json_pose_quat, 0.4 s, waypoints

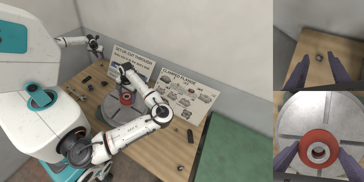R 437 -101 180, 1 0 -100, -5 100 0, 99. L 687 460 112, 36 20 -91, 48 -88 0, 48. Base. Camera 59 -430 862, 53 36 -77, 61 -79 6
{"right": {"position": [0.437, -0.101, 0.180], "rotation": [0.004, -0.024, 1.000, 0.000], "gripper": 0.099}, "left": {"position": [0.687, 0.460, 0.112], "rotation": [0.053, -0.948, -0.242, -0.202], "gripper": 0.048}, "base": [0.000, 0.000, 0.000]}

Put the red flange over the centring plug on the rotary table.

{"right": {"position": [0.431, -0.085, 0.170], "rotation": [0.000, -0.045, 0.999, 0.000], "gripper": 0.089}, "left": {"position": [0.686, 0.460, 0.112], "rotation": [0.052, -0.947, -0.241, -0.203]}}
